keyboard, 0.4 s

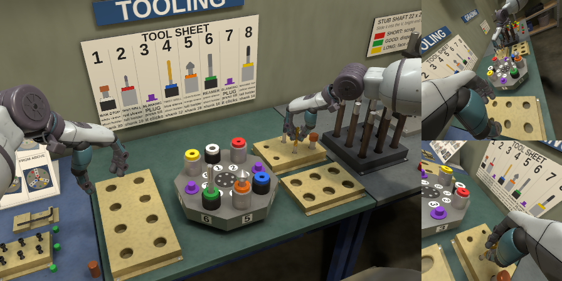R 260 657 957, -3 100 3, -78 -5 62, 1, tips 21 48 153, 33 69 155, 9 70 154. L -262 519 610, -1 100 0, -59 0 -81, 56, tips 21 -20 153, 34 -96 155, 9 -96 155. Base. Camera 766, -2 57 82, 100 4 0

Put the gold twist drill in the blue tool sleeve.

R> r8 x1 thumb 0 1 -1
